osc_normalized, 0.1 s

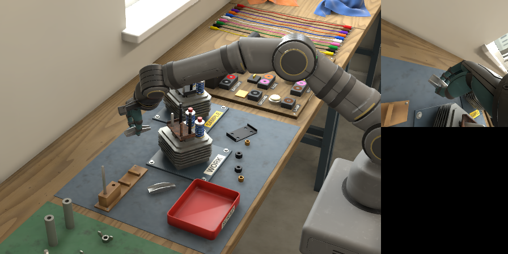R 655 61 84, -1 0 -100, 78 -63 -1, 15, tips 13 26 104, 18 53 106, 3 54 105. Base. Camera 9 1082 887, 36 -75 -55, -90 -44 2

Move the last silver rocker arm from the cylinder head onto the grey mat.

[0.006, 0.003, -0.098, 0.000, 0.000, 0.000, 1.00, 0.000, 0.000, 0.000, 0.000, 0.000, 0.000, 0.000, 0.000, 0.000, 0.000, 0.000, 0.000]
